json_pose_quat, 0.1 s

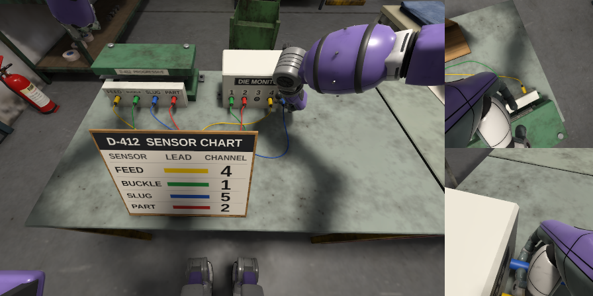R 602 -213 39, 41 25 -88, -9 -95 -31, 2, tips 14 35 105, 18 58 108, 7 46 62, -10 43 55. L 595 307 322, 80 31 -51, 57 -13 81, 15, tips 17 -26 106, 17 -69 108, 6 -43 74, -10 -40 66. Base. Head 0 59. Camera 148 0 487, 52 0 -86, 0 -100 0
{"right": {"position": [0.602, -0.213, 0.039], "rotation": [0.145, -0.965, 0.076, -0.202], "gripper": 0.002, "thumb": [0.014, 0.035, 0.105], "index": [0.018, 0.058, 0.108], "middle": [0.007, 0.046, 0.062], "ring": [-0.010, 0.043, 0.055]}, "left": {"position": [0.595, 0.307, 0.322], "rotation": [0.209, 0.603, 0.627, 0.446], "gripper": 0.015, "thumb": [0.017, -0.026, 0.106], "index": [0.017, -0.069, 0.108], "middle": [0.006, -0.043, 0.074], "ring": [-0.010, -0.040, 0.066]}, "base": [0.000, 0.000, 0.000], "head": [0.001, 1.031]}

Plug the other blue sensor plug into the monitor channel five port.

{"right": {"position": [0.610, -0.212, 0.040], "rotation": [0.147, -0.965, 0.074, -0.205], "gripper": 0.000, "thumb": [0.020, 0.052, 0.096], "index": [0.023, 0.039, 0.096]}, "left": {"position": [0.597, 0.307, 0.320], "rotation": [0.208, 0.603, 0.628, 0.446], "gripper": 0.016, "thumb": [0.017, -0.025, 0.106], "index": [0.017, -0.069, 0.107], "ring": [-0.010, -0.041, 0.066]}}
